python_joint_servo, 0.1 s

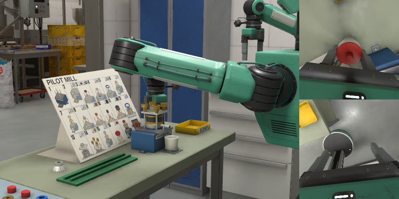R joints 123 60 -85 118 122 -110 65, 417 -285 304, 0 0 -100, 0 -100 0, 110. L joints 107 36 -110 103 101 -77 -52, 573 152 56, -1 0 -100, -90 44 0, 59. Torso joints 577. Camera -549 1366 440, 68 -71 -17, -72 -69 0
right.servo_j([2.146, 1.052, -1.491, 2.067, 2.123, -1.922, 1.127])
right.gripper.move(0.110)
left.servo_j([1.861, 0.624, -1.928, 1.802, 1.766, -1.340, -0.913])
left.gripper.move(0.059)
torso.move(0.577)

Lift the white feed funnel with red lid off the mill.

left.servo_j([1.855, 0.624, -1.930, 1.801, 1.761, -1.336, -0.913])
left.gripper.move(0.049)
